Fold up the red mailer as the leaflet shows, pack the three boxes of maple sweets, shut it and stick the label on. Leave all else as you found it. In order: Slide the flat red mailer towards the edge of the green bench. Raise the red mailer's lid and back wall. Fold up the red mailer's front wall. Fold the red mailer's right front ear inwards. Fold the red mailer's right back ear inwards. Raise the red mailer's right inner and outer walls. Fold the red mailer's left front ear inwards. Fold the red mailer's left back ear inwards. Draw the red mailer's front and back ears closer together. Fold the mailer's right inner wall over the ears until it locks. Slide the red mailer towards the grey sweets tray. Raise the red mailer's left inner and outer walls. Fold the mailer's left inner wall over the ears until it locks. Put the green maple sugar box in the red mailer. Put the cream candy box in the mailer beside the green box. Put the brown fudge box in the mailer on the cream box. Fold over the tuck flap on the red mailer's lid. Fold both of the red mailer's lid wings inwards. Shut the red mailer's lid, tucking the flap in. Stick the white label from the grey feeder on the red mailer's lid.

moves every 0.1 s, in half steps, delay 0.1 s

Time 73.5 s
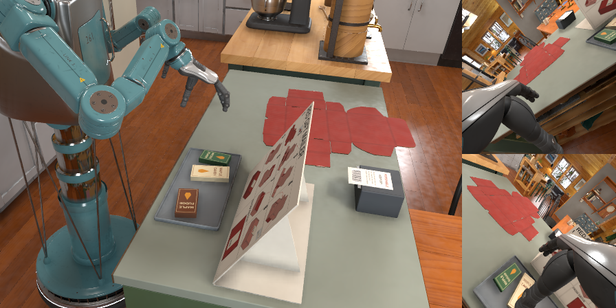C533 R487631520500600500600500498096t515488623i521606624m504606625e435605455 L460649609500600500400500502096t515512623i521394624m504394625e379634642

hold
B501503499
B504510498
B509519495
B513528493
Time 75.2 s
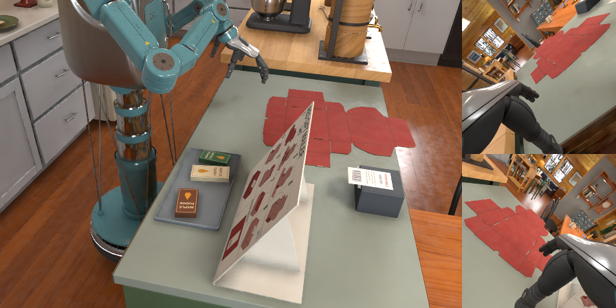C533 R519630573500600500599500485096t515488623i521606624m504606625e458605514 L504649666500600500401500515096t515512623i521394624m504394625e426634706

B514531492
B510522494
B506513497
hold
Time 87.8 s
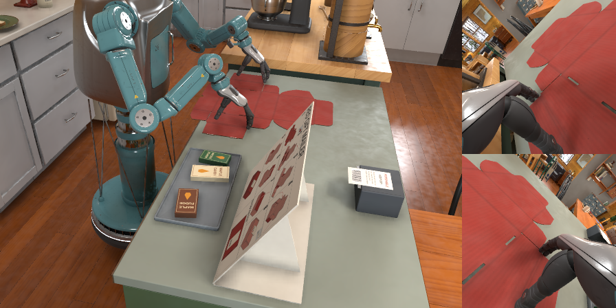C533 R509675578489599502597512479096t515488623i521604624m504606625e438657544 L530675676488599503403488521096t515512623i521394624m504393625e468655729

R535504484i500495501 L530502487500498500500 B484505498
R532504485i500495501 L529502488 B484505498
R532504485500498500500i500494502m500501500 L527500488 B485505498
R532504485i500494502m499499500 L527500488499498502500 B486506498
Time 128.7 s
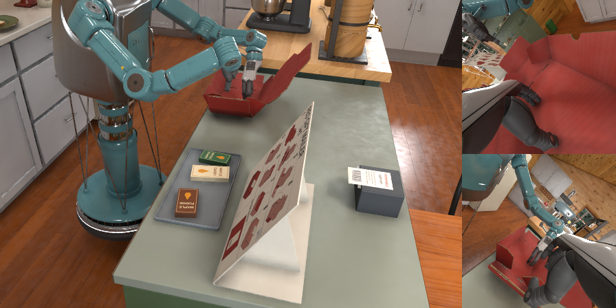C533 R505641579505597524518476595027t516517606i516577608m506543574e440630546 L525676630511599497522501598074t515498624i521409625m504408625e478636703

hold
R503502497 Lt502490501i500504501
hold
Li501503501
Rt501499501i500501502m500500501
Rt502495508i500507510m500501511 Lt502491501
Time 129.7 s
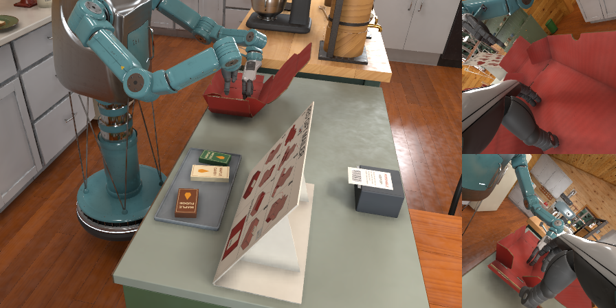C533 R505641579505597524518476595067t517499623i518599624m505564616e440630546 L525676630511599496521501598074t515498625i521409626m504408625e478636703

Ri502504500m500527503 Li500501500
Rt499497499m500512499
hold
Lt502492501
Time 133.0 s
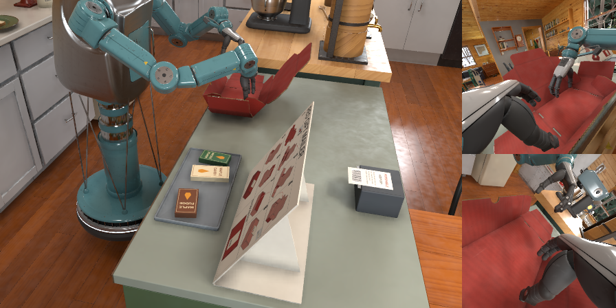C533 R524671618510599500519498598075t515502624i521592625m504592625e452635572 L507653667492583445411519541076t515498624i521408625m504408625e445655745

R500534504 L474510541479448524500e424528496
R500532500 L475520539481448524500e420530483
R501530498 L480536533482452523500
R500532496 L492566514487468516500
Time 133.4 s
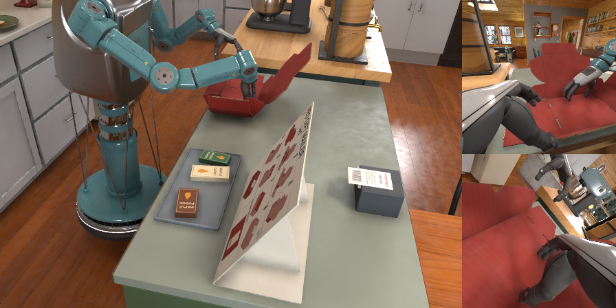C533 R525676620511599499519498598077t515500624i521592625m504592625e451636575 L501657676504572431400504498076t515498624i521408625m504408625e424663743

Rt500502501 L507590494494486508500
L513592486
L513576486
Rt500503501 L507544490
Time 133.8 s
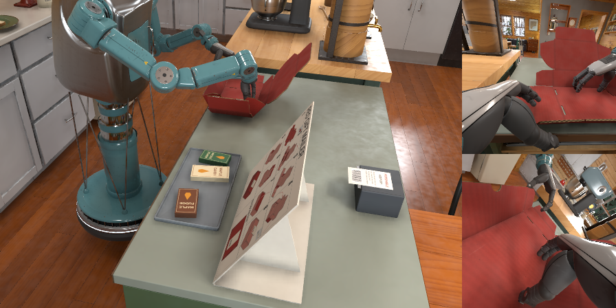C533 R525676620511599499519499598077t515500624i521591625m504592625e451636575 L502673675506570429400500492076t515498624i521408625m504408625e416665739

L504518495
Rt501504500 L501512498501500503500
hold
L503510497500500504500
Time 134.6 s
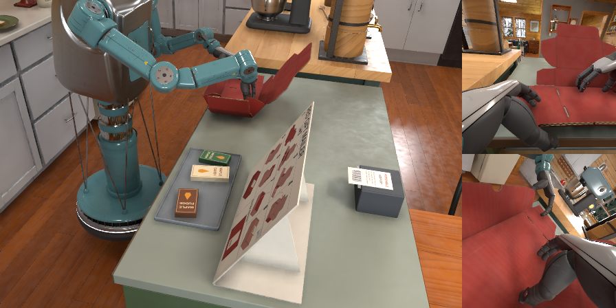C533 R525676620511599499519499598077t515500624i521592625m504592625e451636575 L507674674508571430401501490076t515498624i521408625m503408626e417666737

Rt501506501i500501501 L562476472499500502500m501500500
L556480456500508500500
L542484442500518500500
L525488432500526500500t502498500
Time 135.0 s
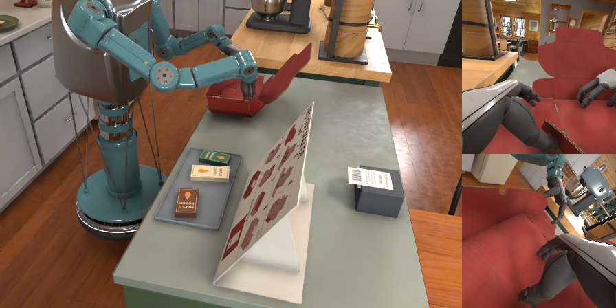C533 R525676620511599499519499598076t515501624i521592626m504592625e451636575 L519669667505570429400500493077t514500624i521408625m504407626e431666731

Rt500505501m500499500 L507494431500528500500
Rt500509501i500498500m500497500 L491500435500526500500
Rt500513500i500494500m500496500 L479504441500522500500t503499500
Rt500516500i500492500m500496500 L473510447499516502500
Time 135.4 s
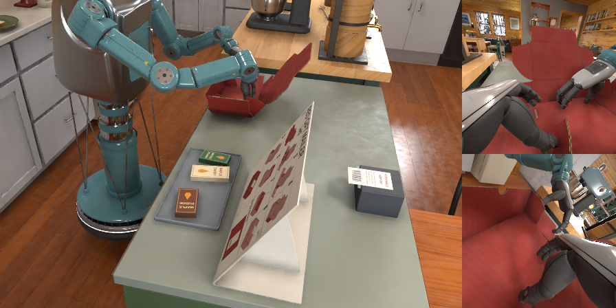C533 R525676620511599499519499598075t515501625i521592626m504590625e451636575 L518667653491571430401501513075t514498624i521408625m504408626e442664727

Ri500493500 L479510463499510502500
Rt500512500i500494500m501500500 L490508483t502500501
Rt500509500i500495500m500502500 Lt501501501
Rt500507501
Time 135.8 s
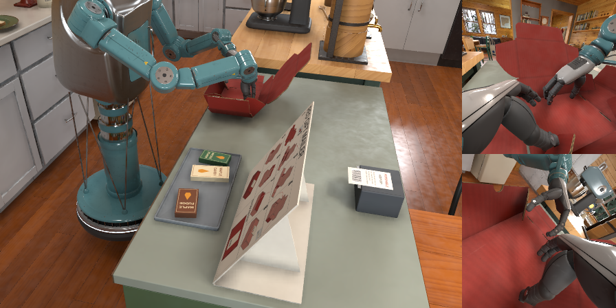C533 R525676620511599499519499598074t515501624i521593625m504588625e451636575 L513669647487570430402500519074t516497625i521408625m504408626e442665724

Rt500506501i500496501m500502500
Rt500505501i500497501m500502500 Lt500501500
Rt500504500i500498500 L513500510500498500500
Ri500499500 L529496530500492500500t499502499
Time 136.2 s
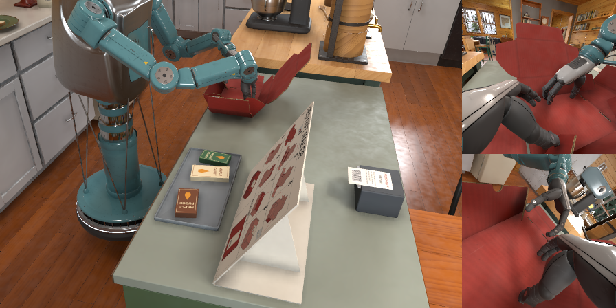C533 R525676620511599499519498598076t515500624i521592626m504590625e451636575 L513668647487570430402500519075t517497625i521408625m504408626e442665724

Rm500501500 L535496550500484500500
Rt500503501 L532500563502480501500
L532508568t499501499
L541516572500506500500t499500500
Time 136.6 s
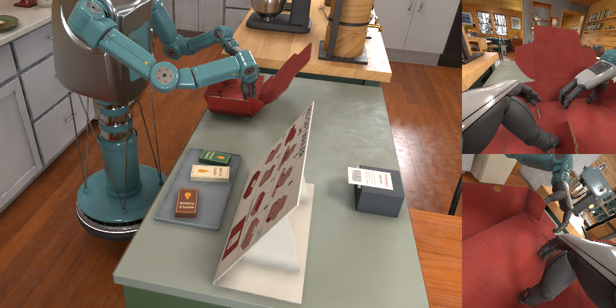C533 R525676620511599499519499598076t515500624i521592625m504591625e451636575 L520668658494571430400500508076t516499624i521408625m504408626e442664728

L548516577500524500500
L546506585500536500500
L548502575500538500500t500499500
L561508550500532500500
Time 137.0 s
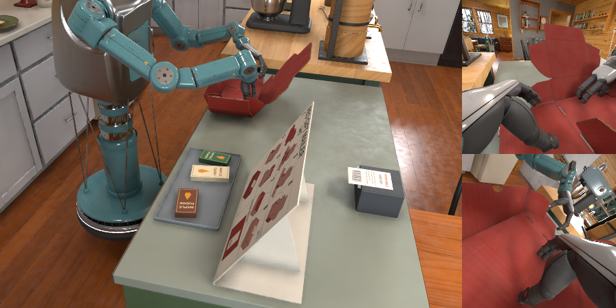C533 R525676620511599499519499598076t515500624i521591625m504591625e451636575 L528670675481571432404500526076t515499624i521408625m504408626e448657738

L572516520500524500500
L575524493500516500500
L553524468500510500500
L516516446502508501500
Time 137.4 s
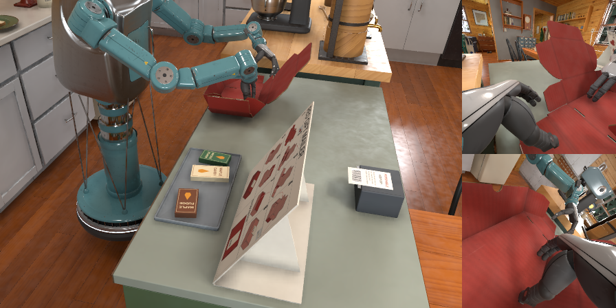C533 R525676620511599499519499598077t515500624i521591625m504591625e451636575 L542672677471570435409501542075t515498624i521408625m504408626e463648734

L483502447502506501500
L463488465502506501500
L451482483500506500500
L443480491500506500500
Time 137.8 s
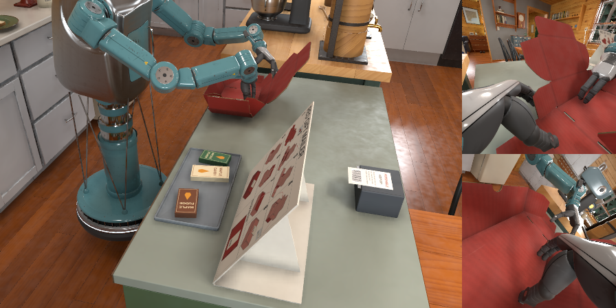C533 R525676620511599499519499598076t515500624i521591625m504591625e451636575 L537671669467571437411500546076t515498624i521408625m504408626e465648730

L441480486500500500500
L443484469499490502500i500501500
L452488454499480502500e455532498
L466490442499474502500i501502500e460534481
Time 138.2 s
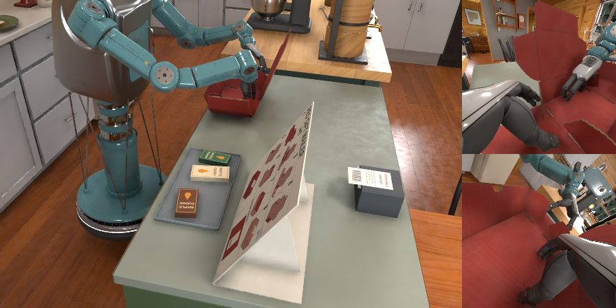C533 R525676620511599499519499598077t515500624i521591625m504591625e451636575 L525667665470571436410500543076t515498624i520406625m504408626e456653735

L482494436500472500500
L495500435500476500500i501502501
L504506439500480500500
L514512443499484502500i501501501
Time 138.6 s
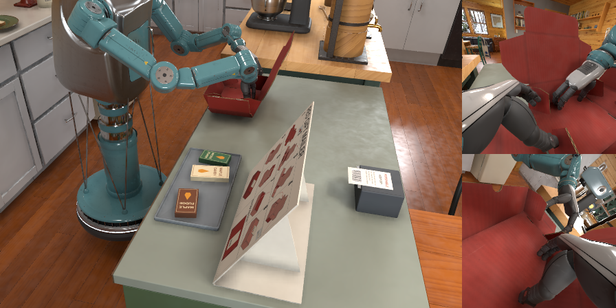C533 R525676620511599499519499598076t515500624i521591625m504591625e451636575 L521666652483571432403500525075t515498624i521409625m504408626e450660729

L514514456500490500500
hold
L504504495500500500500i500499500
hold
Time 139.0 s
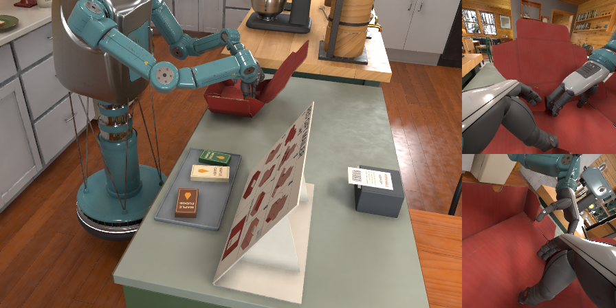C533 R525676620511599499519499598076t515500624i521591625m504591625e451636575 L523667645487571431402500519075t515498624i522410626m504408626e450661722

Li500498499
L503504499t500501501
L499496508
L489482526i499499500
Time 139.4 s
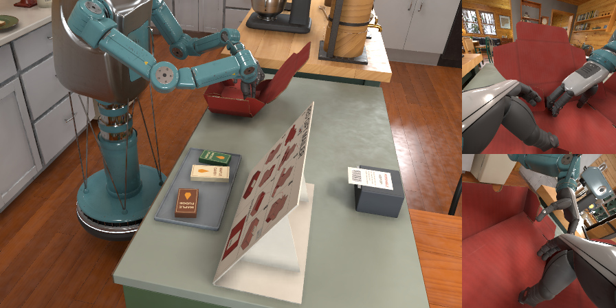C533 R525676620511599499519499598076t515500624i521591625m504591625e451636575 L522667645487571430402501519075t515498625i522408625m504408626e450661722

L486462533i499499500
L489442526
L496436516504504495500
L500442511511512485500t500500499
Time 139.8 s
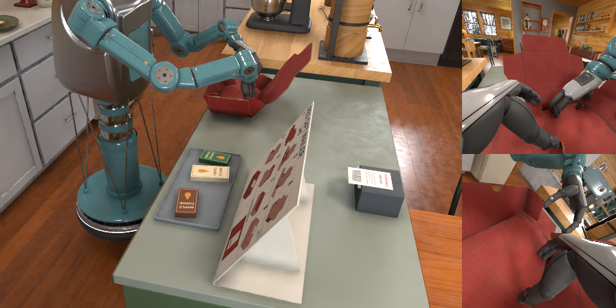C533 R525676620511599499519499598076t515500624i521591625m504591625e451636575 L520657651487571431402501519076t515499625i521408625m504408626e450660726

L502460510520520474500
L503482508526528463500
L504496506529532458500
L504500506530532456500
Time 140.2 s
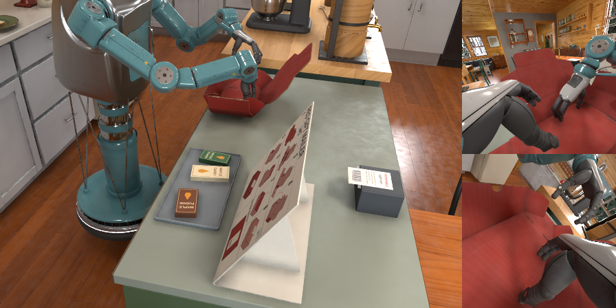C533 R525676620511599499519499598076t515500624i521591625m504591625e451636575 L520650653494583444408518536076t515499624i521408625m504408626e456655731

L504500506530532456500
L501502507531532457500
L501504507531532457500
L501504507530532456500
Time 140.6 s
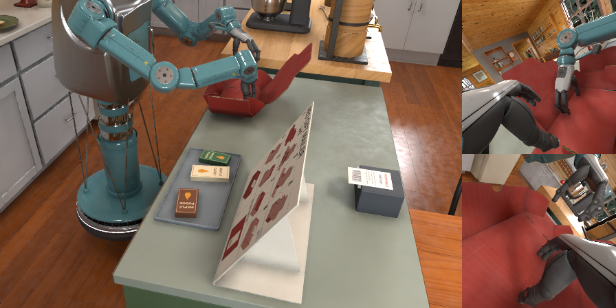C533 R525676620511599499519499598076t515500624i521591625m504591625e451636575 L520650656512592463429534561076t515499624i521408625m504408626e458651737

L501504507530532456500
L501504509531532457500
L501506509531532457500
L499506508530532456500
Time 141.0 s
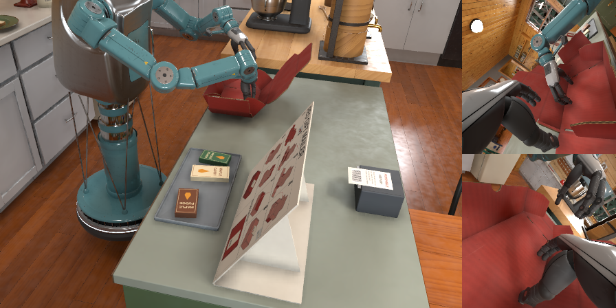C533 R525676620511599499519499598076t515500624i521591625m504591625e451636575 L520651658536591478458537583076t515499624i521408625m504408626e459647743

L501506509530532456500
L501506509531532457500
L502506510531532457500
L502508510531532457500
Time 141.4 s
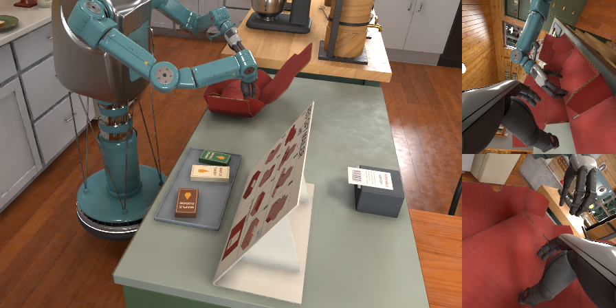C533 R525676620511599499519499598076t515500624i521591625m504591625e451636575 L521651660560579486490525596076t515499624i521408625m504408626e459642749

L502508512529530458500
L502508512528530460500
L503508508522524468500
hold
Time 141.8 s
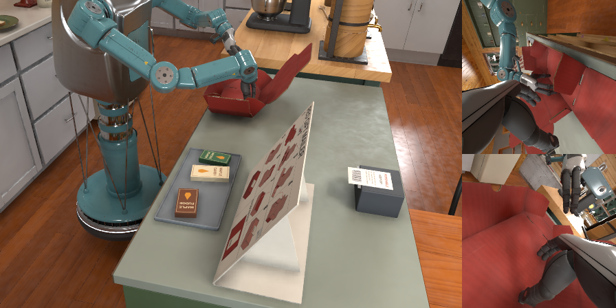C533 R525676620511599499519499598076t515500624i521591625m504591625e451636575 L521652663580558484518502598076t515499624i521408625m504408626e458636756

L503502499503502497500
L503502499
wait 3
L505504498
L507504499
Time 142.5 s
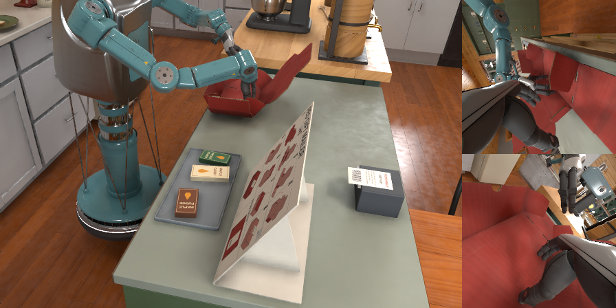C533 R525676620511599499519499598076t515500624i521591625m504591625e451636575 L521651663581557485519500598076t515499624i521408625m504408626e458636756

hold
hold
L493526480499494493500t500497500i500502500m500501500
L483550462498486484500t500492500i500507500m500507500
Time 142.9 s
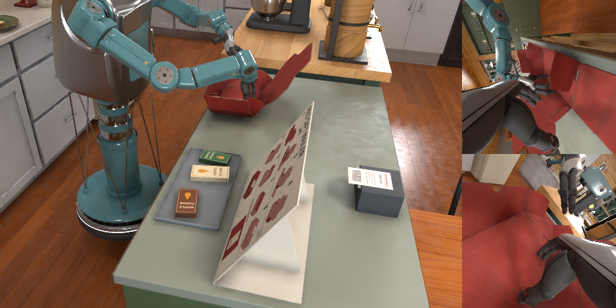C533 R525676620511599499519499598076t515500624i521591625m504591625e451636575 L521652663581557485519500598076t515499624i521408625m504408626e458636756

L481562457498484484500t500488500i500512500m500512500
L489560465499486487500t500495500i500503500m500501499
L505556478499490493500t501482499i500511500m500505499
L515548489t500497500i500503500m500504500
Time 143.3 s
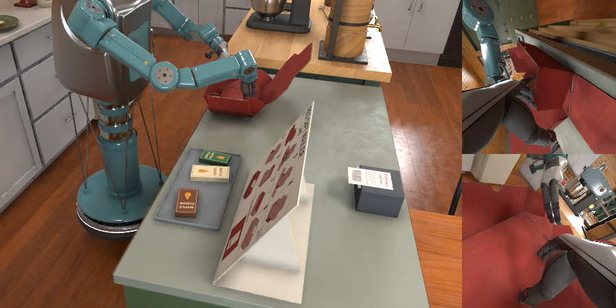C533 R525676620511599499519499598076t515500624i521591625m504591625e451636575 L518662656587548492509500600058t515489624i521417625m504416626e451651747

L523536497501498503500t501489499i500509499m500507499
L528528497502498505500t500505500i500499500m500502500
L532520496501494509500
L533522499501492513500t499507501
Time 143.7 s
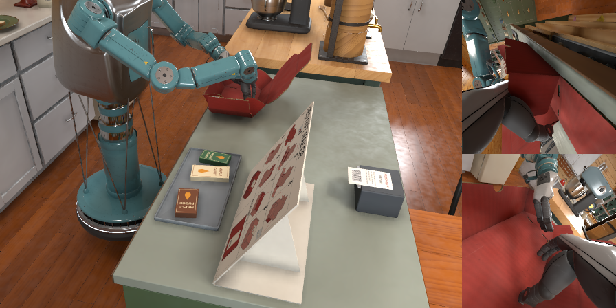C533 R525676620511599499519499598076t515500624i521591625m504591625e451636575 L523670654587549495506500600046t516482624i521422625m504420625e451653742

L531524498501494513500t499505500
L527524498500496511500
L518518499
hold
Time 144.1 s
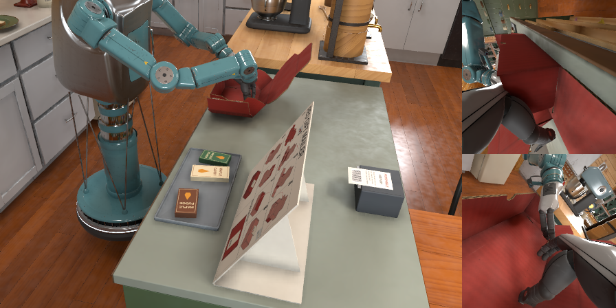C533 R525676620511599499519499598076t515500624i521591625m504591625e451636575 L528673654582558498502501600054t515488624i521420625m504420625e455652740

L504510500501500498500t500499501
hold
hold
Lt500498500
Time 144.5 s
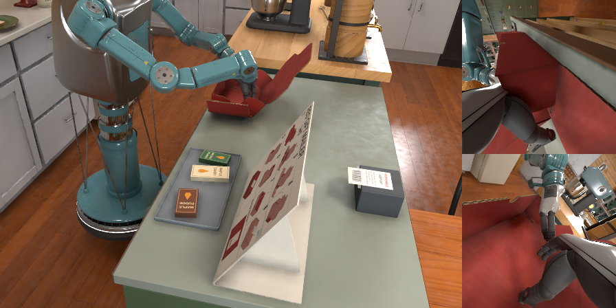C533 R525676620511599499519499598076t515500624i521591625m504591625e451636575 L528673654581558498502500600053t515488625i521420625m504420625e455652739

R499520493t501515501i500494501m500494500
R499498493t501529498i500484500m500489499
R501472494t503544493i500473498m500485498
R501446498t503542489i499473496m500485497
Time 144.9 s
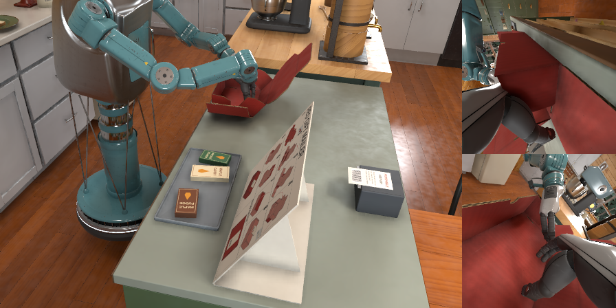C533 R524676619510599499519499598050t515517624i521582626m504583625e451636575 L528673654581558498502500600052t515487625i521420625m504420625e455652739

R498422499500498500500t503532487i499475493m500481496
R498406499t498479505i500508502m500499502
R496410485501500498500 Lt500499499
R495438472499500497500
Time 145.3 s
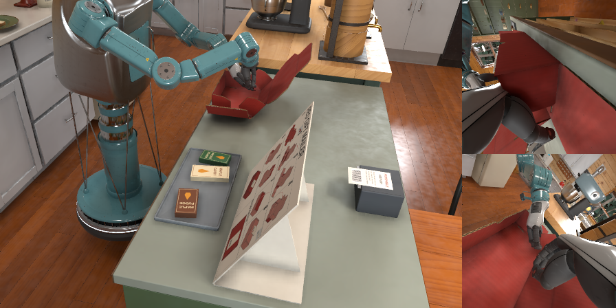C533 R524658619511599499518499598014t516538620i520565624m504570624e454631573 L528673654581558498502500600052t515487625i521420625m504420625e455652739

R497476477
R499498493500500500500
Lt500501500
hold
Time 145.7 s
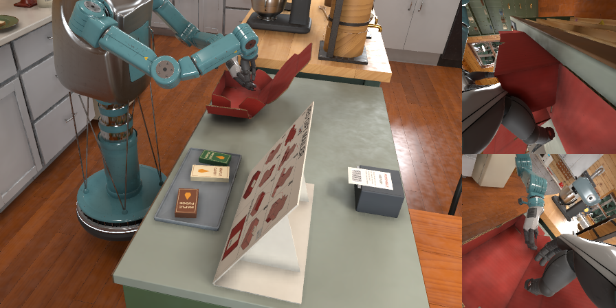C533 R523653615512599499519499598041t515518624i521575626m504575625e454629569 L528673654581558498502500600051t515486624i521420625m504420625e455652739

R500500500 L500500500500500500500
hold
Lt501501501
hold
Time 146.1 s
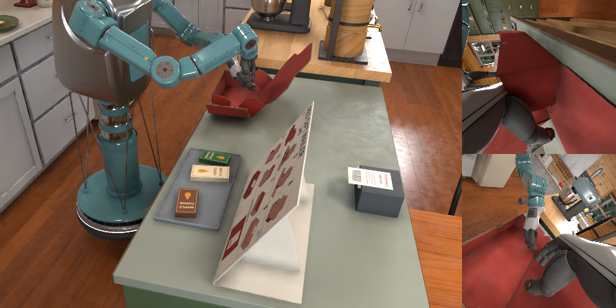C533 R523653615512599499519499598042t515518624i521575626m504575625e454629569 L528673654581559499502500600052t515486624i521420625m504420625e455652739

hold
hold
R497492486499500497500 L499506502501500498500t500499500
R492484468 L497508503502500496500
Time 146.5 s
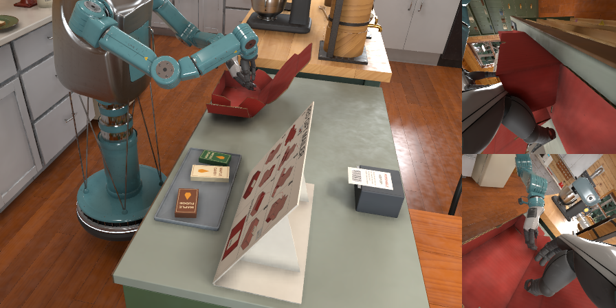C533 R523653615512599499519499598042t515518624i521575626m504575625e454629569 L528673654581559498502500600052t516487625i521420625m504420625e455652739

R487490438499500493500 L497508503
R484502415498500490500 Lt499499500
R486514411498500490500 L499508502
R491522429497500492500 L499508502500500496500
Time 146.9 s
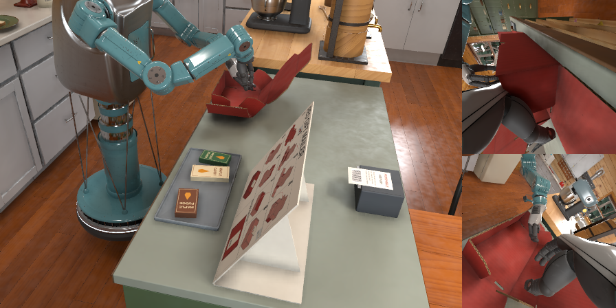C533 R520651601518598497519499598042t515518624i521575626m504575625e450631561 L528673654581559499502500600052t515487625i521420625m504420625e455652740

R500536459
R506548481
R511552494 Lt500500499
R510548498
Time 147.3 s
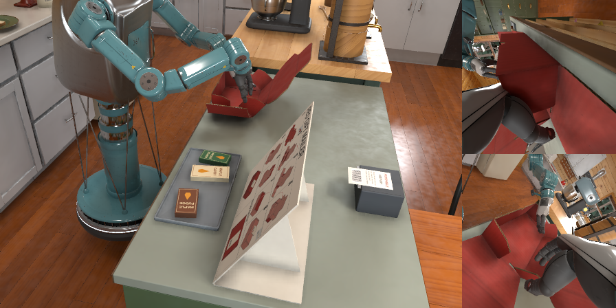C533 R520659593521598496519500598042t515518624i521575626m504575625e445634556 L528673654581559499502500600052t515486625i521420625m504420625e455652740

R506528501
hold
hold
hold
Lt500500501
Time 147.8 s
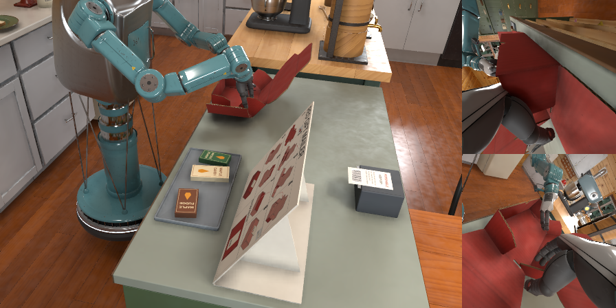C533 R521664593521598496519500598042t515518624i521575626m504575625e444636557 L528673654581559499502500600052t515487624i521420625m504420625e455652740

hold
R500498500
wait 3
Rt500506500i500494500m500495500
hold
Ri500494500m500495500
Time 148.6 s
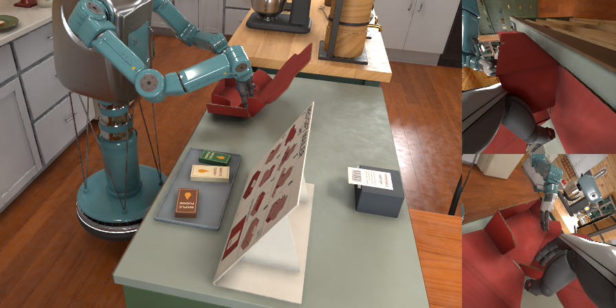C533 R521664593521598496519500598040t515519624i521574626m504574625e444636557 L528673654581559499502500600052t515487625i521420625m504420625e455652740

Rt500505500i501494500m500495500
Rt500504500i501494500m500495500
Rt500504500i500494500m500495500 Lt501499499
Rt500504500i500494500m500495500
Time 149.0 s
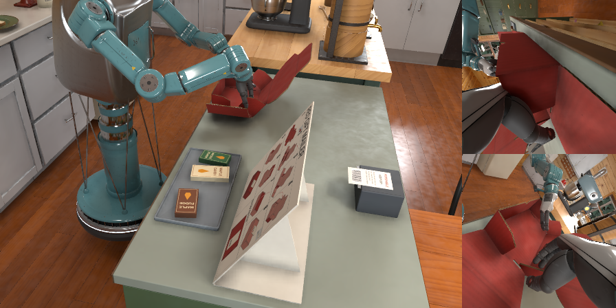C533 R521664593521598496519500598025t515526624i521566626m504567625e444636557 L528673654581559499502500600052t515487625i521420625m504420625e455652740

Rt500504500i500494500m500495500
Rt500505500i500493500m500495500
Rt500505500i500493500m500495500 Lt500501500
Rt500505500i500493500m500495500
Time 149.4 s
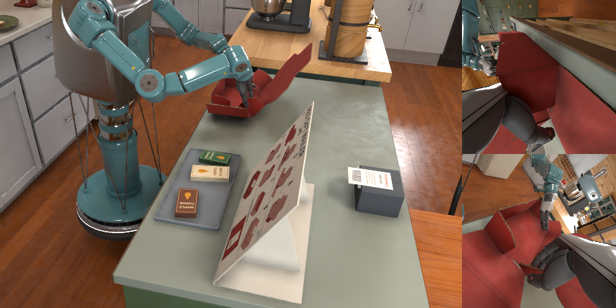C533 R521664593521598496519500598014t515530624i521559626m504561625e444636557 L528673654581559499502500600051t516486624i521420625m504420625e455652740

Rt500505500i500494499m500495500
Rt500505500m500495500 Lt500501501
Rt500505500m500495500
Rt500507498i499495498m500498499
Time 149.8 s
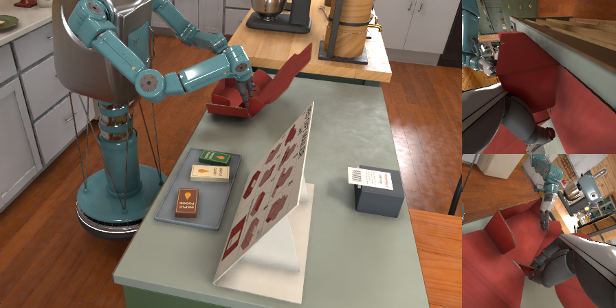C533 R521664593521598496519500598002t515536625i521552626m504555626e444636557 L528673654581559499502500600052t515487624i521420625m504420625e455652740

Rt502521491i498485494m500494496
Rt505534482i497477488m501489493 Lt500499500
Rt506537478i498474485m501487492
R500500500t506537479i499473485
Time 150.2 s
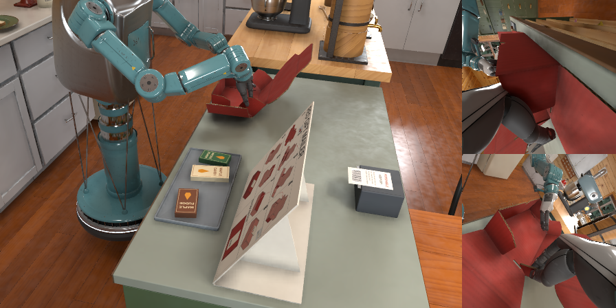C533 R521664593521598496519500598000t514538624i520550625m504554625e444636557 L528673654581559499502500600052t515487625i521420625m504420625e455652740

Ri497474485 Lt499499500
Rm498488494
hold
hold
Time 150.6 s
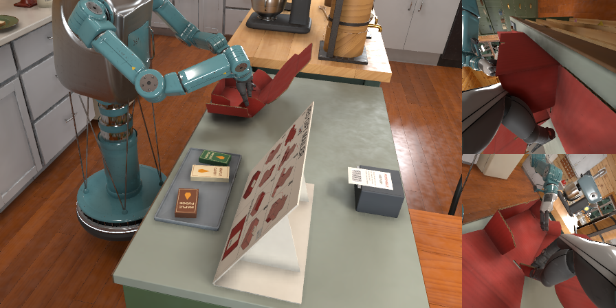C533 R521664593521598496519500598000t515539624i521550625m506553624e444636557 L528673654581559499502500600052t515487625i521420625m504420625e455652740

hold
hold
hold
R490508504496500483500 L500508500t501500500i500505500m500505500
R477514508494500469500 L501508498
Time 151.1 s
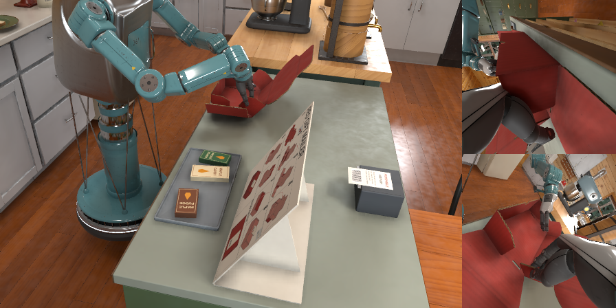C533 R521664593520598497518500598000t514539624i521549625m502553625e444636557 L528673654581559499502500600052t515486625i521420625m504420625e455652740

R470520509492502462500 Li500505500
R474524511492502462500 Li500505500m500504500
R475526513492500462500 Li500505500m500504501
R477530512492500462500 Li500505500m500504501
